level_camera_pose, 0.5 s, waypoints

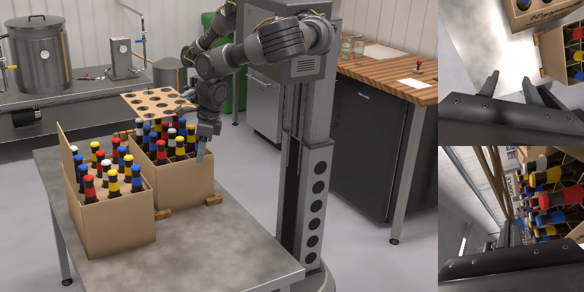R -133 653 1754, -55 0 -84, 0 100 0, 2. L -53 669 1314, -17 98 1, 5 0 100, 50. Base. Camera 988, 0 44 90, 100 0 0
R467663689445500416500600500002 L487667578483598501505500600050 B500500500

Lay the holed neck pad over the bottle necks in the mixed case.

R476671671446500416500600500000 L487667579484599501505500600050
